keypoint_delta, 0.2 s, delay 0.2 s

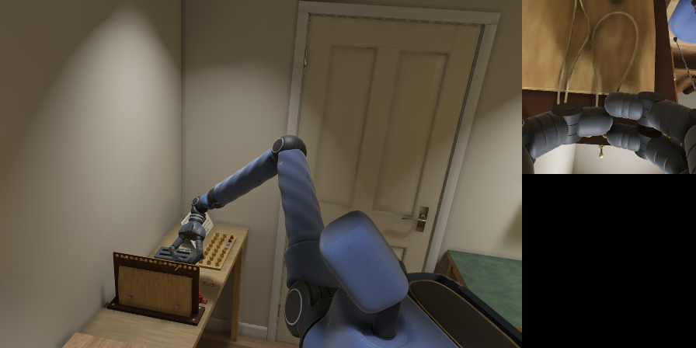R -246 859 1309, -14 63 -76, 98 1 -17, 0, tips 0 -9 157, 15 6 159, -15 9 161. Base. Camera 1073, 2 33 94, 100 -7 0

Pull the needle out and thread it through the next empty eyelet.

R499497489498489492498488492t500502499i500499500m500496498 B500500500
